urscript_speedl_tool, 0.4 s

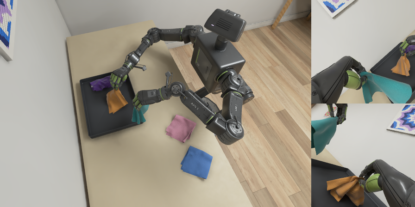R -233 944 692, -37 66 -65, -34 -75 -57, 0, tips 16 42 123, 21 58 125, 4 54 124, -12 51 122, -27 53 109. L -80 813 497, -44 90 -3, 89 44 8, 0, tips 15 -42 123, 21 -58 125, 4 -57 125, -13 -51 122, -28 -54 109. Base. Camera 1835, 0 85 52, 100 0 0

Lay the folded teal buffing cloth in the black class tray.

speedl(in_tool([-0.003, -0.036, -0.018, 0.00, 0.02, -0.01]), a=5) # right
rq_move(255) # right
set_thumb([0.000, 0.000, 0.000]) # right
set_index([0.000, 0.000, 0.000]) # right
set_middle([0.000, 0.000, 0.000]) # right
set_ring([0.000, 0.000, 0.000]) # right
set_little([0.000, 0.000, 0.000]) # right
speedl(in_tool([0.000, 0.000, 0.000, 0.00, 0.00, 0.00]), a=5) # left
rq_move(255) # left
set_thumb([0.000, 0.000, 0.000]) # left
set_index([0.000, 0.000, 0.000]) # left
set_middle([0.000, 0.000, 0.000]) # left
set_ring([0.000, 0.000, 0.000]) # left
set_little([0.000, 0.000, 0.000]) # left
set_base([0.000, 0.000, 0.000])
